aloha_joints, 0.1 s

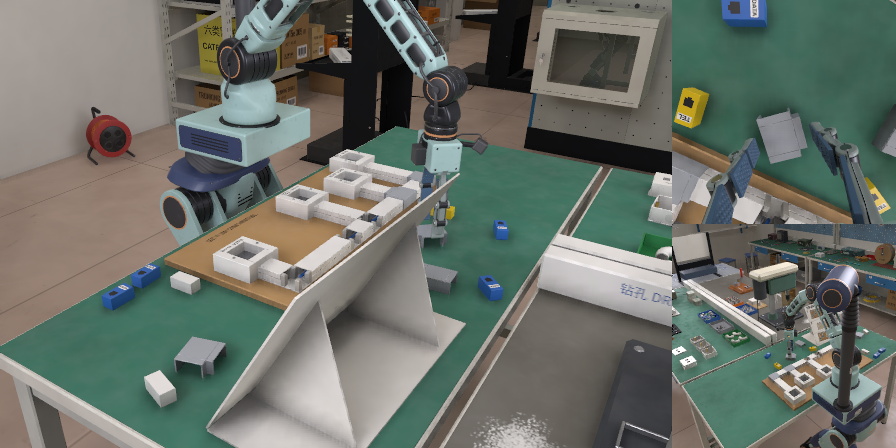R joints 11 40 6 96 -5 44 -45, 549 -59 52, -1 0 -100, 68 -74 -1, 72. Torso joints 333. Base. Camera 976 -1149 613, -46 77 -45, 85 52 2
[0.186, 0.703, 0.100, 1.677, -0.092, 0.776, -0.787, 0.52, 0.333, 0.000, 0.000, 0.000]

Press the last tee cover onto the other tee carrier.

[0.184, 0.718, 0.098, 1.681, -0.094, 0.753, -0.785, 0.52, 0.333, 0.000, 0.000, 0.000]
